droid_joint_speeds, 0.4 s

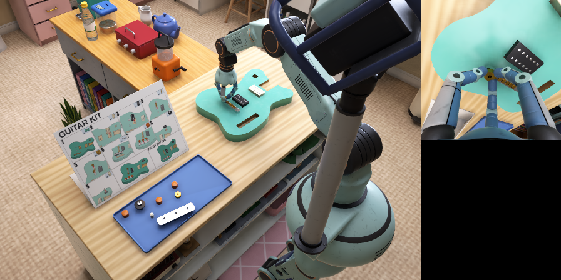R joints 12 53 73 1 50 165, 607 -127 74, 1 0 -100, -100 -4 -1, 15, tips 0 -16 146, 10 9 146, -13 11 146. Torso joints 321. Base. Camera -225 743 1105, 49 -46 -74, -68 -73 1

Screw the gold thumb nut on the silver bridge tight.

[0.00, 0.00, 0.00, 0.00, 0.01, -0.62, 0.86, 0.000, -0.034, 0.012, 0.031, 0.011, 0.013, -0.028, 0.048, 0.019, 0.000, 0.000, 0.000, 0.000]
